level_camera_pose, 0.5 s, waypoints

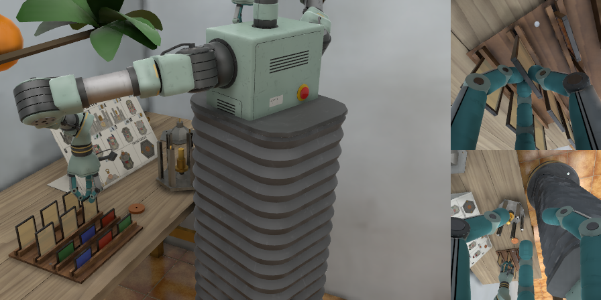R 71 346 1681, 0 100 0, 40 0 -92, 44, tips 0 -30 147, 26 15 147, -26 15 146. L -402 760 1264, 0 100 0, 90 0 -43, 3, tips 0 12 147, 8 -6 145, -5 -5 146. Base. Camera 854, 1 43 90, 100 -1 0
R518586670500600500540500408044t500500500i500500500m500500500 L399690566500600500590500457003t500500500i500500500m500500500 B500500500

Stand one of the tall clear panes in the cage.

Rt500500499 L407674578500600500591500458014t500478487i479513483m522516481
